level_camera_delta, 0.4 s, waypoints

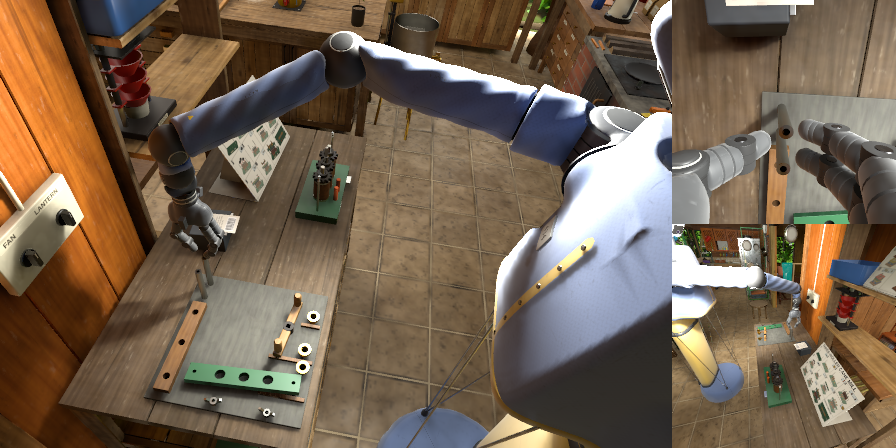R -308 938 772, 6 100 -2, 99 -6 -16, 24, tips 0 -24 176, 15 23 178, -15 23 178. Base. Camera 1116, 5 73 69, 100 -7 0

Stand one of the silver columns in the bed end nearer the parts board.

R502573500500501501500t500500500i500500500m500500500 B500500500
